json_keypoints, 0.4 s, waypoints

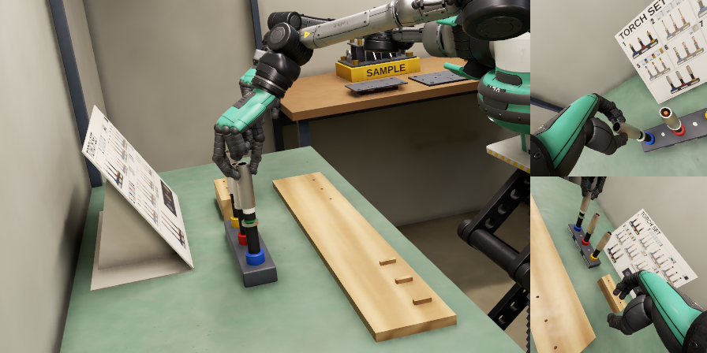R 529 -288 182, -1 0 -100, 86 52 -1, 34, tips 15 22 124, 24 72 126, 6 71 125, -10 41 66, -22 39 59. L 648 91 189, 1 3 -100, -99 -17 -2, 17, tips 14 -31 124, 23 -62 125, 6 -63 125, -10 -43 56, -22 -41 51. Base. Camera 774 1106 519, -15 -93 -32, -97 20 -12
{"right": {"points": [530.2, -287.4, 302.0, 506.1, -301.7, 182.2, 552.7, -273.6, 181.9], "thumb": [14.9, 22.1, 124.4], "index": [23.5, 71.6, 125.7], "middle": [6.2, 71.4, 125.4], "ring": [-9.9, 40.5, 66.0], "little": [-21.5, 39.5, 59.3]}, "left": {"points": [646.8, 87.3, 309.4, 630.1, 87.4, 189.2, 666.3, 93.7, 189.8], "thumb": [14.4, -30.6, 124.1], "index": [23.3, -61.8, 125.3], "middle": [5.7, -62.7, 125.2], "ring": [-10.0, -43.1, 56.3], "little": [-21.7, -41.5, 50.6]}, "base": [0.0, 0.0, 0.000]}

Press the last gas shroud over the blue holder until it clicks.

{"right": {"points": [529.9, -287.3, 302.2, 505.9, -301.6, 182.4, 552.4, -273.5, 182.0], "thumb": [15.2, 21.7, 124.4], "middle": [6.2, 70.9, 125.4], "ring": [-9.9, 40.7, 65.3], "little": [-21.3, 39.4, 58.7]}, "left": {"points": [646.6, 87.4, 301.0, 637.3, 88.8, 180.8, 658.9, 92.6, 181.2], "thumb": [16.7, -53.5, 116.1], "index": [21.4, -50.2, 120.9], "middle": [5.5, -50.8, 119.4], "ring": [-10.1, -43.3, 56.2], "little": [-21.1, -40.7, 51.1]}}
